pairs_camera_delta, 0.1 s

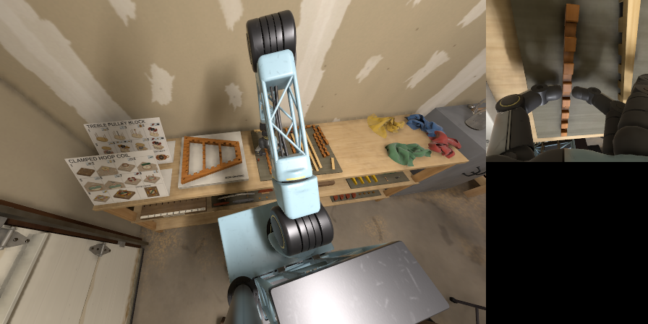R 163 -54 1102, 10 54 84, 99 -16 -2, 15, tips 0 -20 158, 30 123 158, 0 18 160, -30 125 157. Base. Head -16 57. Camera 929, 0 -54 -84

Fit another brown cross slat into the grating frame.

position x=+0 y=+1 z=+1 thumb thumb_x=+0 thumb_y=+1 thumb_z=+0 index index_x=+0 index_y=+2 index_z=-1 middle middle_x=+0 middle_y=-1 middle_z=+0 ring ring_x=+0 ring_y=+0 ring_z=+0
